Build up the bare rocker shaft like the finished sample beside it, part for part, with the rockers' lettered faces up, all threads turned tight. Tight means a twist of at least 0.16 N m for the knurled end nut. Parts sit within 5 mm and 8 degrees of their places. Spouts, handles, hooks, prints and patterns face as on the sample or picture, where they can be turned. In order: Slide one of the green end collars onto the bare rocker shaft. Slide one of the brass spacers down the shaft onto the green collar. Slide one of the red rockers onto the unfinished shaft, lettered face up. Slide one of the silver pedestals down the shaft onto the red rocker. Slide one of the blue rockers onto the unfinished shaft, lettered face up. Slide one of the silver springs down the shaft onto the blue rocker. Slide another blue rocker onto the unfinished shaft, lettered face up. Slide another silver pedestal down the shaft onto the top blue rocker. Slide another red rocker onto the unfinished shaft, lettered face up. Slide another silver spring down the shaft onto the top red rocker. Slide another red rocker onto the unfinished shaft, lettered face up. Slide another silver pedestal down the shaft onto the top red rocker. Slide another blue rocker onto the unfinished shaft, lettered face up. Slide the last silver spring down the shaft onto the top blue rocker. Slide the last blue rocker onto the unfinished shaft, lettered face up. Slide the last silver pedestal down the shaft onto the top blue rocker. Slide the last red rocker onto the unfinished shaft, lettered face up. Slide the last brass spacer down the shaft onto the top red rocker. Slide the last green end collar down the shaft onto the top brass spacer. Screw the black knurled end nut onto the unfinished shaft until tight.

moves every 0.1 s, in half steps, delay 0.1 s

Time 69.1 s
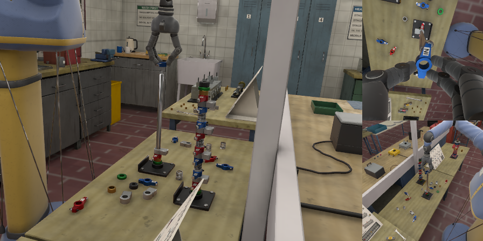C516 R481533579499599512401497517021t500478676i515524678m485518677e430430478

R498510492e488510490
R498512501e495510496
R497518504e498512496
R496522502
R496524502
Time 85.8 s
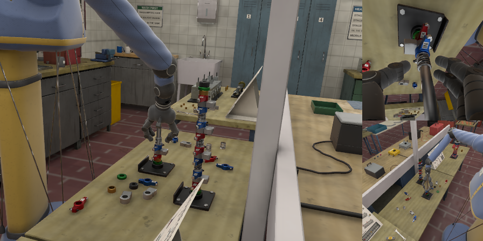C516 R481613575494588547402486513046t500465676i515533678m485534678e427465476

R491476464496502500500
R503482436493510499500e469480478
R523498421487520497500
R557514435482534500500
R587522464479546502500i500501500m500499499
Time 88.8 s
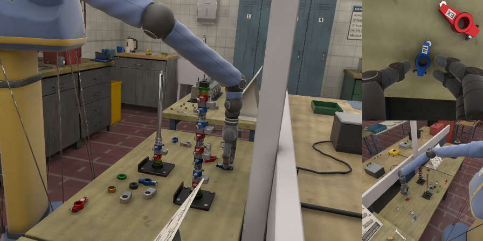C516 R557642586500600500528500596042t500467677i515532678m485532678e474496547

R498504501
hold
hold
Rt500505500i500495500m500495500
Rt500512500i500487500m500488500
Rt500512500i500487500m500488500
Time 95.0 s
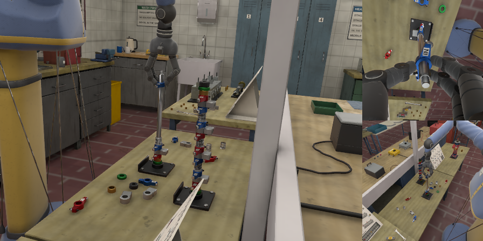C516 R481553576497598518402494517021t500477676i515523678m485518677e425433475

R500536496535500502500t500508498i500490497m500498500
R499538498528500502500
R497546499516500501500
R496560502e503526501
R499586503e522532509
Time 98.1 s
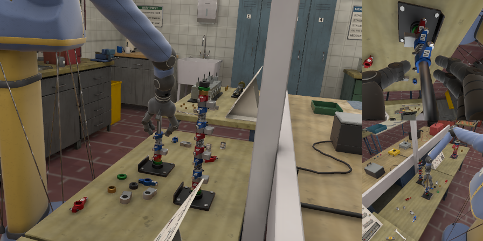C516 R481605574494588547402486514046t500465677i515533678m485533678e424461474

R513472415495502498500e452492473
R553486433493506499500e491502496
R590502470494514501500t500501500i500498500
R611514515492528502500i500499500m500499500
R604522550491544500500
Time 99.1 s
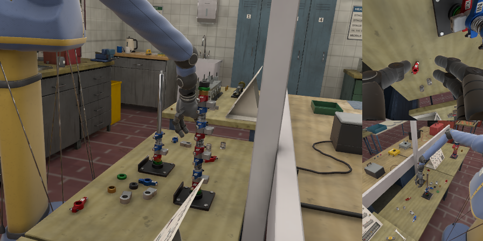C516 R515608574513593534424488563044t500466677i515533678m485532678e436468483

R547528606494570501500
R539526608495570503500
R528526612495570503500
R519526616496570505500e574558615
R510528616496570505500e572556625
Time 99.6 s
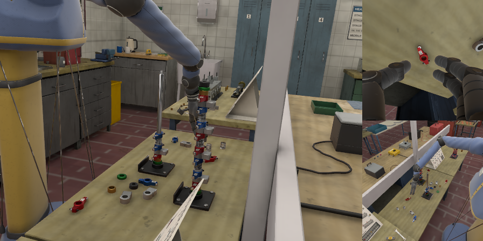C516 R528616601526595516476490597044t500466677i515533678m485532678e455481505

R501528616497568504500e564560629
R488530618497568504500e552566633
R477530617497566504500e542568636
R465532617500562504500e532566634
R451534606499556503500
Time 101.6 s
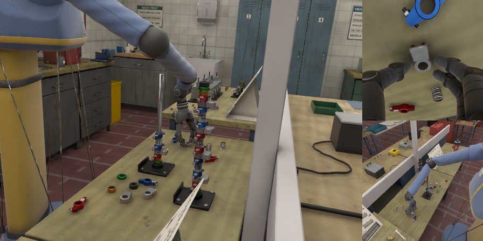C516 R515644652521597489569493572044t500466677i515533678m485532678e470515565

hold
hold
Rt500509500i500491500m500492500
Rt500512500i500487500m500488500
Rt500512500i500487500m500488500
Rt500512500i500488500m500488500
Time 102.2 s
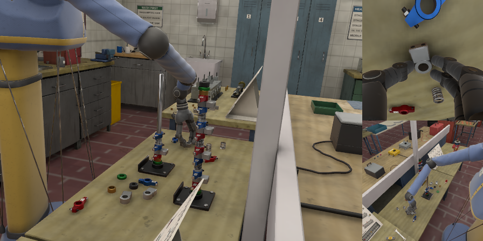C516 R515644652522597489569493572031t500473677i515526679m485526678e470516565

Rt500502499i500497499m500500499
Rt500506497i500495497m500499498
Rt500510495i500492495m500496497
Rm500495498
Rt500510496i500489497m500493498
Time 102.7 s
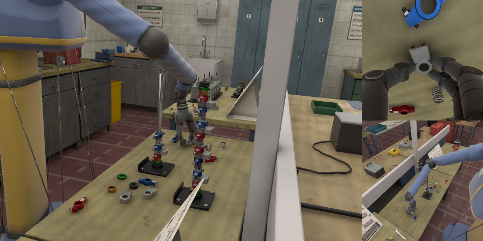C516 R515644652522597489569493572024t500476677i515524678m485522677e470516565

hold
hold
R498488501t500510497
R498478501500498500500
R495462494500492500500
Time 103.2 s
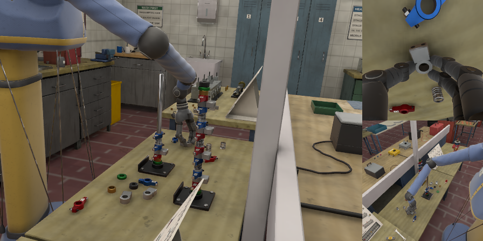C516 R514644652522597489569493572023t500476676i515523679m485521677e470516565

R490446485500484500500
R484424468500466500500e510444432
R478406453500446500500e507424404
R474398444498432501500e499414388
R471400443499426503500e488414385
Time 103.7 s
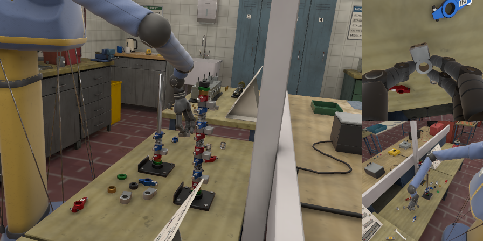C516 R511625644525597496544492589023t500476676i515523679m485521677e472504550

R472402445499420503500e479414385
R474406448501418502500e471420389
R475408450501418502500e465422396
R476412452499418503500e464426406
R476412454498416501500m500495499e463428418
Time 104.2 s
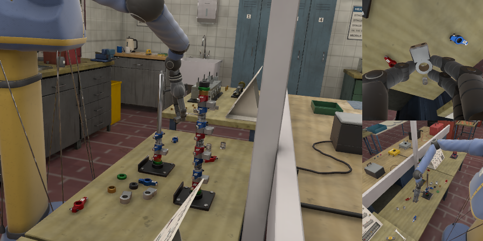C516 R504601630521597513473493596023t500476676i515523679m485521677e466482521

R476414456501416502500e462428425
R476414456501416502500e464426433
R476412458501416502500
R477412460499414503500
R478412462499414503500
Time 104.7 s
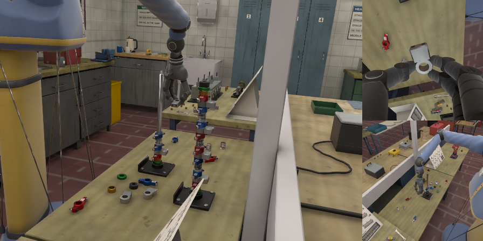C516 R497579618507597524414493551023t500477676i515523679m485521678e457463503

R476412461498416501500e484430477
R475410459500416500500e486428482
R476408454499416503500e487430484
R474412448499418503500e487432493
R472416440499418503500
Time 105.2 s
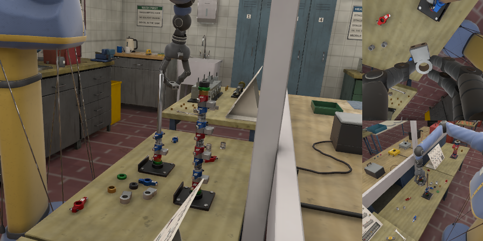C516 R491558608491597522401494485023t500477676i515523679m485521678e452444496

R472408436498420501500
R469416430498426501500
R468424429498432501500e471438483
R470442437497448504500e475442486
R475460452497464504500e478442491
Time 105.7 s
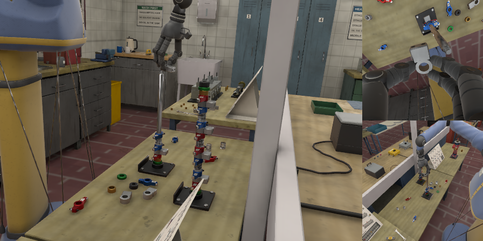C516 R483536587479597510437494422023t500477676i515523679m485521678e445428491

R485480474498482501500e486462498
R495492494498494501500e495486498
Re503502501
hold
hold
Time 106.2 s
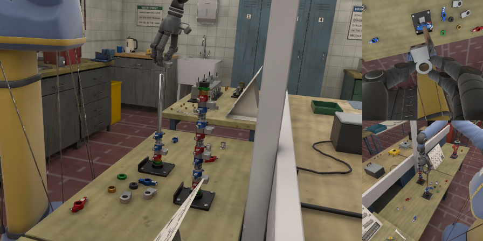C516 R480532582477597507447493415023t500477676i515523679m485521678e442420490

R499498485500502500500e487488491
R502498468500504500500e478478487
R501502466499504498500e477486485
R500506478499504498500e485502488
R498510492
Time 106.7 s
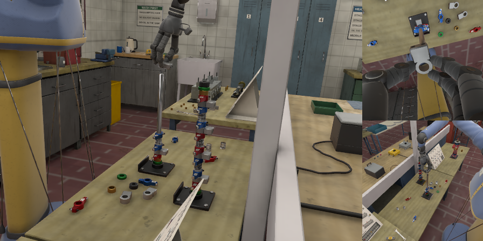C516 R480533576477597507445493417023t500477676i515523679m485521678e439417488

R500512500
R498518505
R497522504
R496524502
R496526502
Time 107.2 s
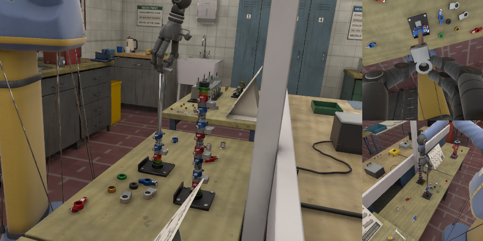C516 R481539576477597507444493417023t500477676i515523679m485521678e439419488

R496534502
R497544504501500502500
R501550502505500513500e522528513
R504556500506500526500e539532527
R506558499509500531500e543538532
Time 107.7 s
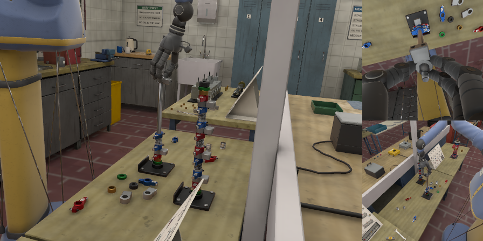C516 R481548576473596508445492417023t500477676i515523679m485522678e442425489

R506560499510500529500e540544531
R502558499506500517500
R500562500e519550511
R498582501e515562508
R498604501e519568515
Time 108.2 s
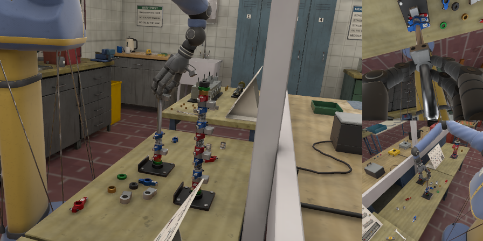C516 R481567576454588514447486416023t500477676i515523679m485521678e452436496

R498620501e523572520
R498618501i500488496
R498600501
R498576501
R498546501
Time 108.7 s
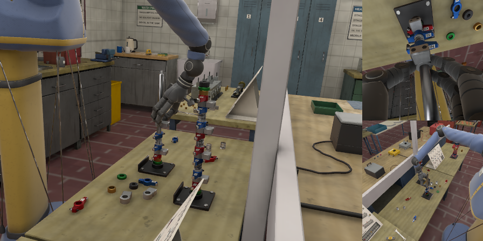C516 R482596576454588514448486416021t500477676i515523679m485518677e457453502

R498524501
hold
R498500501
hold
hold
Rt500507498i500491497m500499500
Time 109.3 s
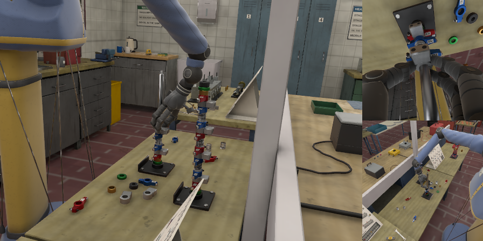C516 R481602576455588514447486416021t500477676i515523679m485518677e458458503

Rt500502499i500497499
Rt500499500i500501500m500501500
Rt500498500i500502500m500502500
Rt500497500i500503500m500504500
Rt500496500i500504500m500505500
Rt500491500i500509500m500512501
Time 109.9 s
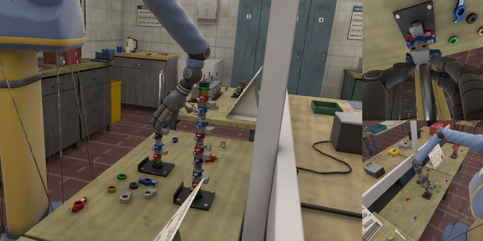C516 R482602576455588514447486416026t500474677i515525679m485519677e458458503

Ri500507499m500511501
hold
Rm500504500
hold
hold
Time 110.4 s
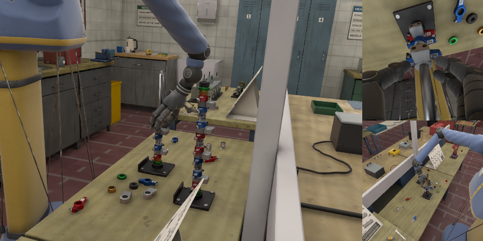C516 R482601576455588514447486416046t500465677i515533678m485533678e458458503

hold
R510480493498500496500
R525462483497504495500
R555456476495518491500
R579466480494534488500e485484483
R595490501492548484500e494504492
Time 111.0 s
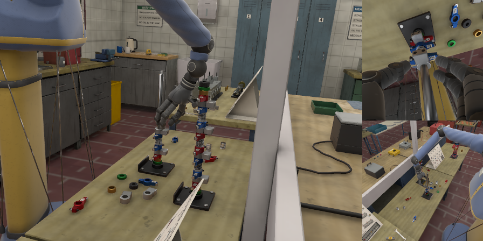C516 R490595572461591516439487422046t500465677i515533678m485533678e456454500

R597514527488556481500t500501500e502528504
R591534546486562482500t500504499i500497500m500498500e510540515
R580540556485564483500t500502500i500498500
R572546562483566484500t500504499i500497499m500498500
R569548566481568485500t500499500i500499500m500500501
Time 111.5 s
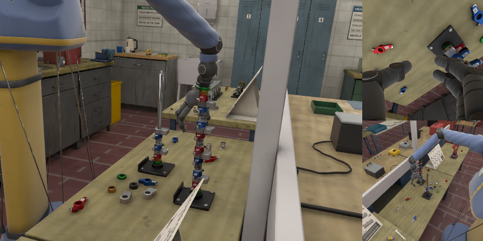C516 R513600579481596520409490459042t500467676i515532678m485532678e457459503

R564550568480568488500t500499500
R563556571481568489500i500501500
R560560573481566494500
R558564574482564496500
R554570571483560497500e548566621
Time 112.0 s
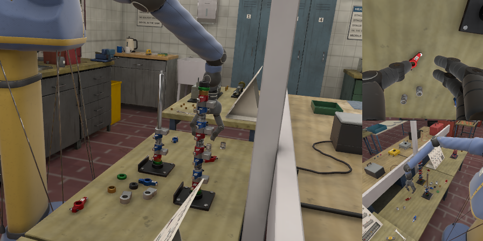C516 R533617597498600507404497527042t500467676i515532678m485532679e468474521

R547572566487552497500
R530566545493540499500
R513554525497526499500
R502530508499514498500
hold
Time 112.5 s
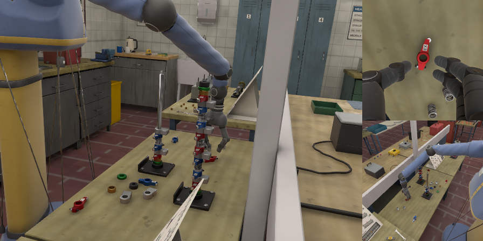C516 R543633608499600500419499559042t500467676i515532678m485532679e475489544

hold
R497498504
hold
hold
R499516503
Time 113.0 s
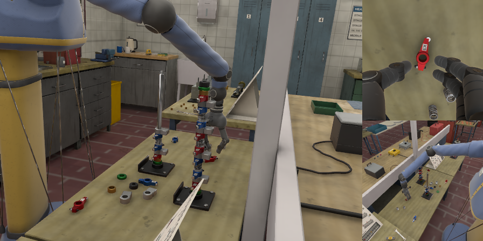C516 R542634609500600500421500561042t500467676i515532678m485532679e475491545

R500536504
R498542505
R499534503
R498522501
R498516501
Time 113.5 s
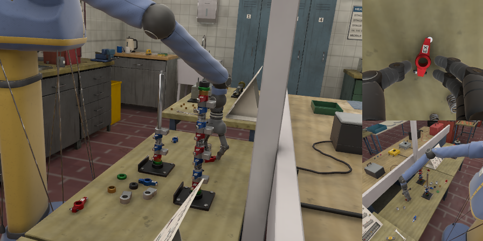C516 R543643609499600500421499561042t500467676i515532678m485532679e475496549

hold
hold
R498496501
Rt500504500i500497500m500495499
Rt500511500i500489500m500487499
Rt500511500
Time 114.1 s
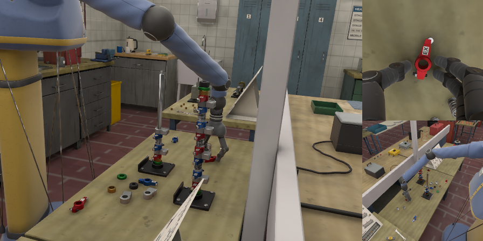C516 R543645609500600500421500561041t500468676i515531678m485531678e475497550

Rt500512500i500489500m500488500
Rt500500499i500501500m500501500
Rt500503498i500497498m500500499
Rt500506497i500494497m500498498
Rt500509497i500492498m500495498
